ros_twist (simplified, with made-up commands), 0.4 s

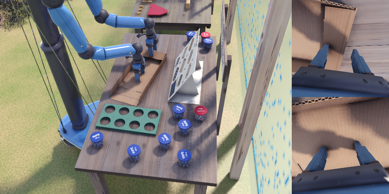R 426 -29 15, 0 0 -100, 29 96 0, 74. L 500 186 54, 7 -3 -100, 31 95 -1, 60. Base. Camera 683 -1499 1304, -11 70 -71, 99 9 -7

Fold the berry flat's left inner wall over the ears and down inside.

right_twist: {linear: {x: 0.000, y: 0.000, z: 0.000}, angular: {x: 0.00, y: 0.00, z: 0.00}}
right_gripper: {position: 0.076}
left_twist: {linear: {x: 0.001, y: 0.001, z: 0.018}, angular: {x: 0.00, y: 0.00, z: 0.00}}
left_gripper: {position: 0.060}
cmd_vel: {linear: {x: 0.000, y: 0.000}, angular: {z: 0.000}}
